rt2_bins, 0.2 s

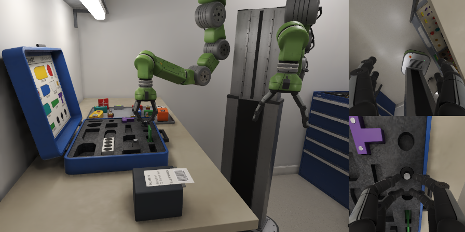R 420 -307 931, 0 0 -100, -74 67 0, 22, tips 18 -19 146, 18 19 146, -18 11 144, -18 -14 145. L 370 230 1026, 0 0 -100, 19 -98 0, 126, tips 18 74 147, 18 -74 147, -18 -74 147, -18 74 147. Base. Camera 1179 376 1225, -79 -55 -26, -58 82 3

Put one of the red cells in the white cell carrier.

0 124 117 145 128 128 119 207 128 128 128 128 127 128 128 129 129 128 127 129 128 128 128 128 128 128 0 128 128 128 128 128 128 128 128 128 128 128 128 128 128 128
